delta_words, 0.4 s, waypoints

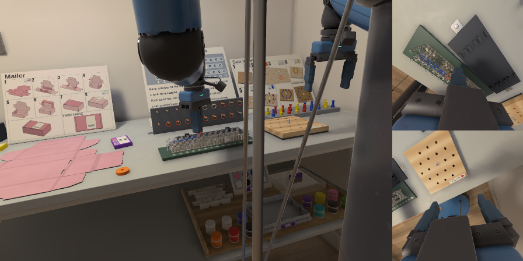R 374 87 649, 1 99 14, 100 0 -2, 94. L -11 194 670, 0 100 0, 63 0 78, 0. Base. Camera 250, -2 28 96, 100 8 0

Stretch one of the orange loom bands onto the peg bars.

R right 0 tipaway 0 L right 7 away 5 cw 34 B500500500
